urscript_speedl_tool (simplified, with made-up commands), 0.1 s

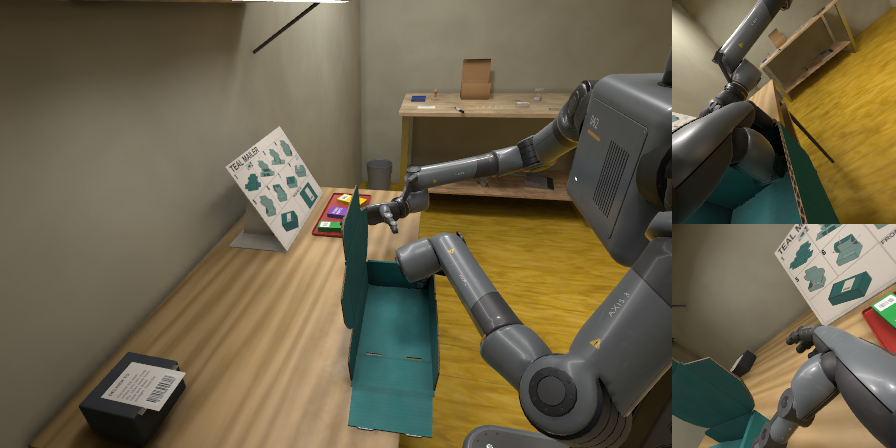R 65 521 894, -29 12 -95, -95 6 30, 96, tips 17 -25 116, 30 118 116, 6 119 118, -19 119 114. L 185 596 760, 5 97 25, -20 25 -95, 3, tips 16 -38 123, 24 -58 124, 6 -58 124, -14 -59 120. Base. Camera 1506, -2 49 87, 100 4 0

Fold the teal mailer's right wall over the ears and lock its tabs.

right: speedl(in_tool([0.000, 0.000, 0.000, 0.00, 0.00, 0.00]), a=5)
right: rq_move(0)
right: set_thumb([0.000, 0.000, 0.000])
right: set_index([0.000, 0.000, 0.000])
right: set_middle([0.000, 0.000, 0.000])
right: set_ring([0.000, 0.000, 0.000])
left: speedl(in_tool([0.000, 0.000, 0.000, 0.00, 0.00, 0.00]), a=5)
left: rq_move(254)
left: set_thumb([0.000, 0.000, 0.000])
left: set_index([0.000, 0.000, 0.000])
left: set_middle([0.000, 0.000, 0.000])
left: set_ring([0.000, 0.000, 0.000])
set_base([0.000, 0.000, 0.00])
